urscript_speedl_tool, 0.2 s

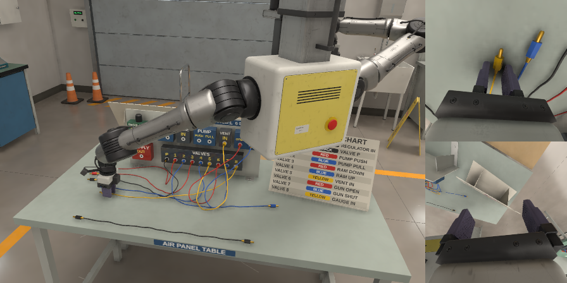R 500 303 1432, 0 100 0, 91 0 42, 94. L -431 815 1186, -7 100 1, 18 0 98, 26. Base. Camera 828, 1 43 90, 100 -3 0

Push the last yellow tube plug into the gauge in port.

speedl(in_tool([0.000, 0.000, 0.000, 0.00, 0.00, 0.00]), a=5) # right
rq_move(0) # right
speedl(in_tool([-0.002, 0.002, 0.003, 0.00, -0.02, 0.00]), a=5) # left
rq_move(254) # left
set_base([0.000, 0.000, 0.00])
